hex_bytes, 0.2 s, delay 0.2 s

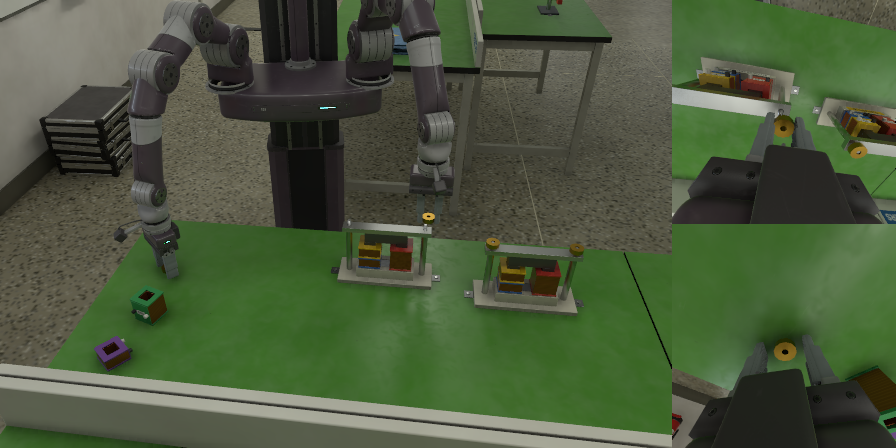R -448 933 1147, 0 100 0, 62 0 -78, 52. L 199 761 1106, 1 100 0, 99 0 -16, 27. Base. Camera 948, -1 58 82, 100 2 0

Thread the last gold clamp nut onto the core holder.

800800800800800800CAA800800800800800800CCC800800800
